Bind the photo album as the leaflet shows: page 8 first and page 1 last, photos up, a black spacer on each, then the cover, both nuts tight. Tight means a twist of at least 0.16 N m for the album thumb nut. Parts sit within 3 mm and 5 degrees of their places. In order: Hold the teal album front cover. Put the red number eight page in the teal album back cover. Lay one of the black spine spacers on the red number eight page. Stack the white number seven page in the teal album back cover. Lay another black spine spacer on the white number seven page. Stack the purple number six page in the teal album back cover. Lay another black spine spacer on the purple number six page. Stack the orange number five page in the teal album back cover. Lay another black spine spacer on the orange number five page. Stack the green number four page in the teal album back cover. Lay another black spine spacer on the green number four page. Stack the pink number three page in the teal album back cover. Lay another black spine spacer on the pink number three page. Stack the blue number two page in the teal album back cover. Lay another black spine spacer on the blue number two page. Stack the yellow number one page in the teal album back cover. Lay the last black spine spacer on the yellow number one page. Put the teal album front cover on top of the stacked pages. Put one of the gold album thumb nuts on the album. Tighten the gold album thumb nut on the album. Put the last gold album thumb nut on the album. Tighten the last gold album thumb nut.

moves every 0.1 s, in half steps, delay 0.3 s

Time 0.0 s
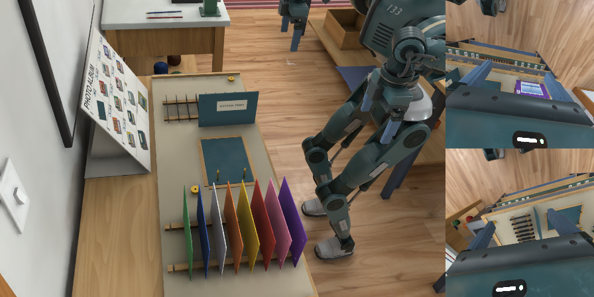C544 R557648529501600499515499401110e565606602 L602651434501600499514499401110e674609420

hold
B502502500
B506506501
B513512501
B520518502
B525523503
B529527503
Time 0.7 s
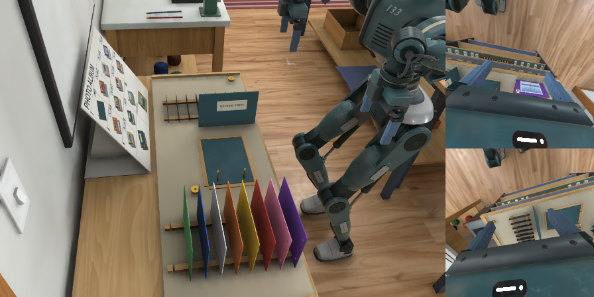C544 R555648526500600499515499401110e563606599 L600651431500600499515499401110e672609417

B533531503
B535533503
B536534504
B537534504
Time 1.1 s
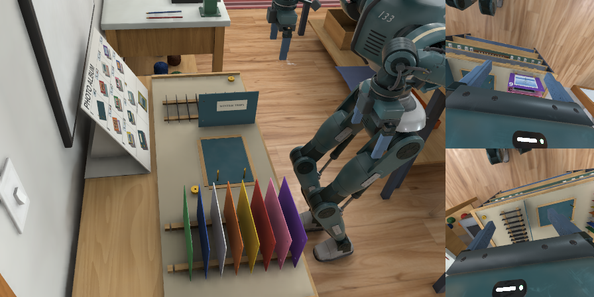C544 R544648511500600499516499401110e551606584 L590651417501600499515499401110e662609403

B536534504
B534532503
B531529503
B527524503
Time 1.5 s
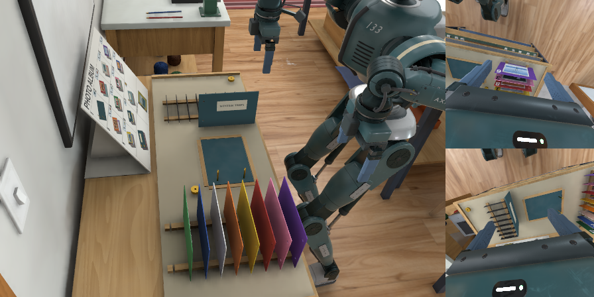C544 R530648492501600499517499401110e537606565 L577651398501600499517499401110e650609386

B522520502
B516515501
B510510501
hold
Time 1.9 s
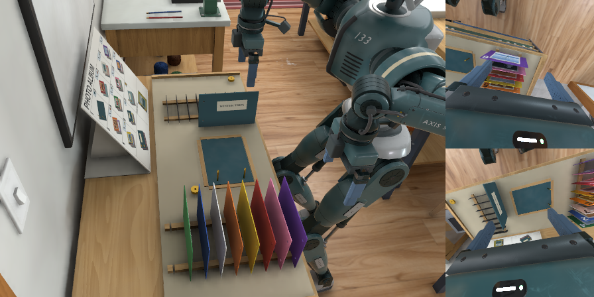C544 R520648478501600499518499402110e527606551 L568651384501600499517499402110e641609373

hold
hold
hold
hold
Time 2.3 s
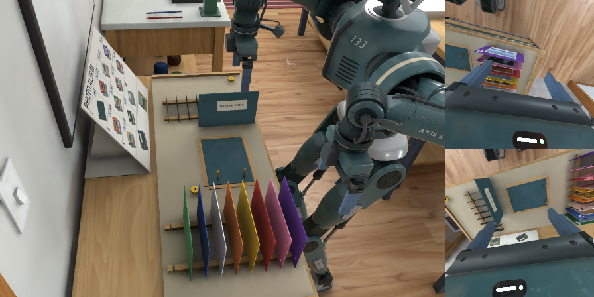C544 R518648475501600499518499402110e524606548 L566651381501600499518499402110e639609370

E498501
E481505
E453512
E425518
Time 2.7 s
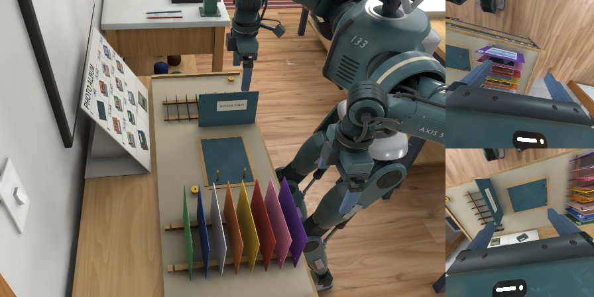C544 R518648475501600499518499402110e525606548 L566651381501600499518499402110e639609370

E412522
E420520
E447513
hold
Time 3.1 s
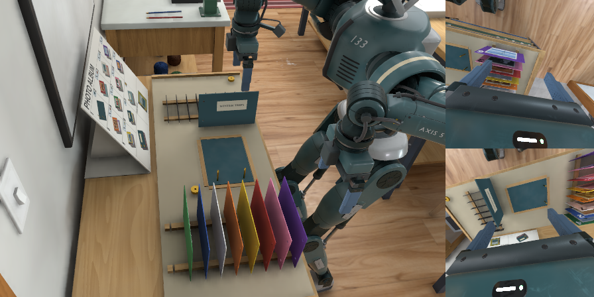C544 R518648475501600499518499402110e524606548 L566651381501600499518499402110e639609370

hold
hold
hold
hold
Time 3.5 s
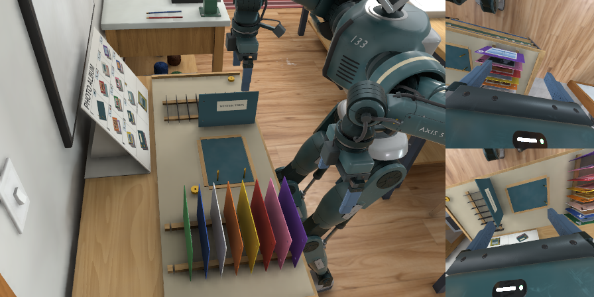C544 R518648475501600499518499402110e524606548 L566651381501600499518499402110e639609370

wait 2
Le493528490
Le485552481
Le483558481
Le481552485
Le483542489
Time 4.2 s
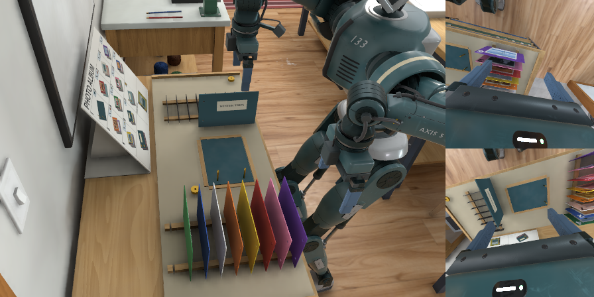C544 R518648475501600499518499402110e524606548 L566651381501600499518499402110e637614368

Le484530493
L500500500e486526493
Le488524493
hold
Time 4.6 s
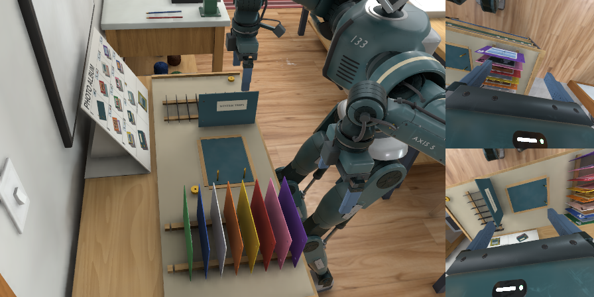C544 R518648475501600499518499402110e524606548 L566651381501600499518499402110e634623366

hold
Le494510496
hold
hold
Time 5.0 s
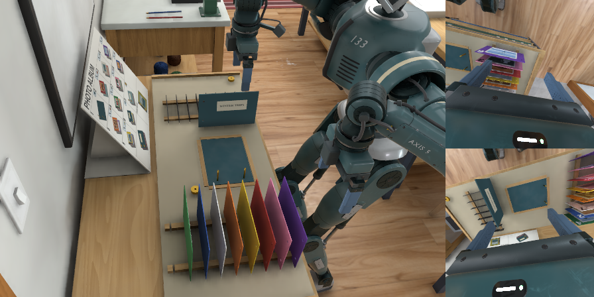C544 R518648475501600499518499402110e524606548 L566651381501600500518499402110e633626365

R503506522494510494460 L489502521500516500460
R504514546489522485460 L478506547500534500460
R502522572483534475460e492516544 L464510574500552500460e434516493
R506526590478542469460e504548630 L455514592500566500460e414508494
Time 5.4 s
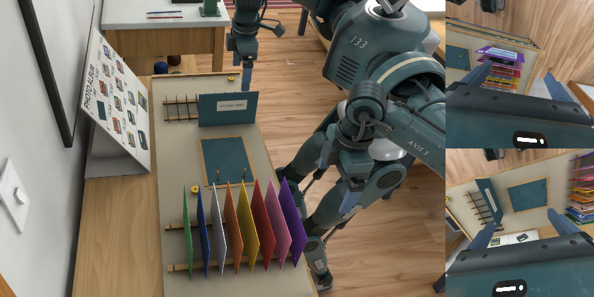C544 R519648475501600499517499401110e524607551 L566651382501600500516499401110e630629364

R509526599472546469460e517566651 L449514610500580500460
R505528600474548467460e537562646 L451514608500576500460
R503528598476548465460e555556637 L453516600502572500461e395502517
R505526596478546467460 L453516598502572500500
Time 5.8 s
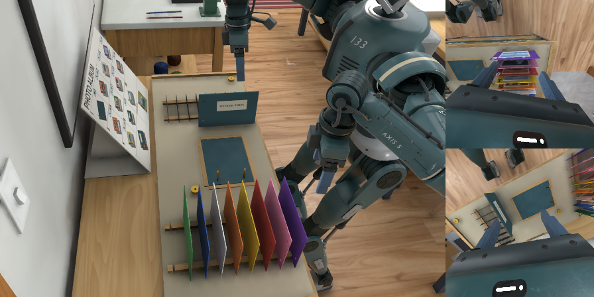C544 R520653492517597482488484402075e525617578 L558654398501600499474499403077e612631364

R503524594478546467466 L453514598502572502500
R499524596476548467500 L455516600502572500500
R499524596476546467500e557520555 L455516598500572500500e420448544
R499524596476546467500 L453516598502572502500e430430549
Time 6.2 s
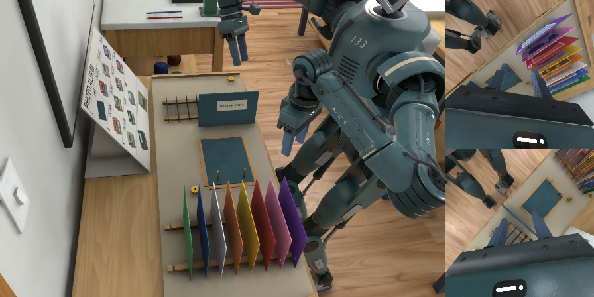C544 R521659514529585456449474418040e540628606 L547657421501600499426500433041e587633370

R499524600476548469500 L453512596502570502500e423462560
R497524600476548469500 L453514598502570500500e418490570
R493524598476546467500 L451516598502572502500e422502578
R495524594478544469500 L451516598502572502500e430506581
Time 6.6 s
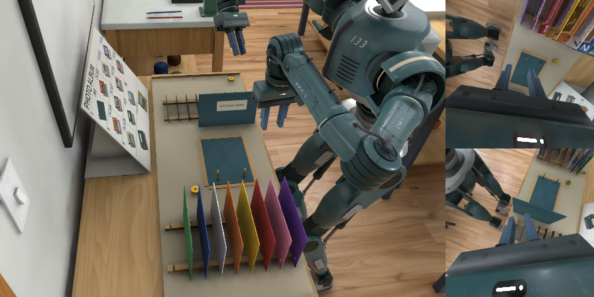C544 R521665535527566430418479447020e564633624 L536661443501600499402500482034e568624382

R496520578483536475500 L451514598502570502500e438504585
R495514556487526481500 L451514598502572502500
R497508530493514490500 L451516598502574502500
R500504510 L451516596502570502500
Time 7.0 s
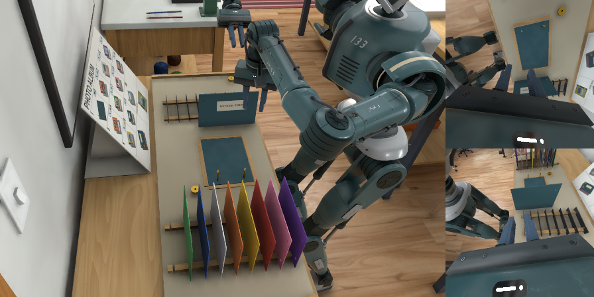C544 R520670557513547413402494482020e583632630 L525664465501600499407501537034e552624400

L449516598502570502500
L451518594502568502500
L458528582502560502500
L467538562502546502500
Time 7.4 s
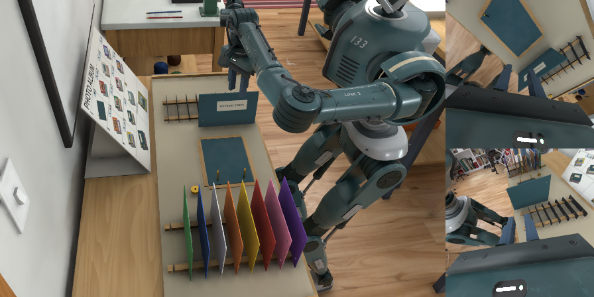C544 R520671562508542410400500491020e585632630 L515667486501600499441501580034e543626422

L478546537502530502500e496518538
L487548519502514502500e499520514
L494530506502504500500e500512504
R500500500 L498512500
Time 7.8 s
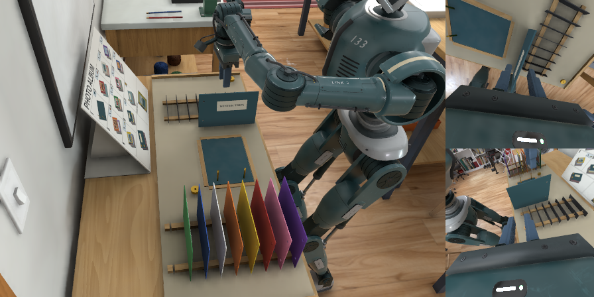C544 R520671562508542410400500491020e585632630 L507674503501600499478501598034e540630438

hold
hold
hold
L506512494
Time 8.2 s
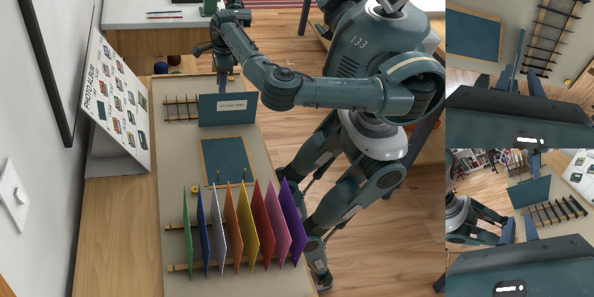C544 R520671562508542410400500491020e585632630 L506680504500600500482500598034e540631438

L510524491498500500500
L510536491
L508544494
L504538498
